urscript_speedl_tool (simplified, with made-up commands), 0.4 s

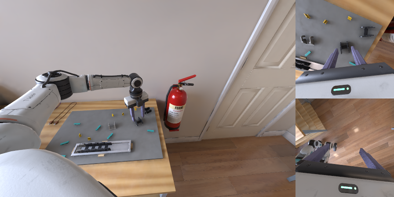R 463 265 -53, 0 100 0, 85 0 -52, 128. L -62 498 462, 0 100 0, 85 0 53, 54. Base. Head 31 37. Camera 559, 0 60 80, 100 0 0

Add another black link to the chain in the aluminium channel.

right: speedl(in_tool([0.000, 0.000, 0.000, 0.00, 0.00, 0.00]), a=5)
right: rq_move(0)
left: speedl(in_tool([0.001, -0.001, 0.056, 0.00, 0.00, 0.00]), a=5)
left: rq_move(147)
set_base([0.000, 0.000, 0.000])
set_head([0.00, 0.00])
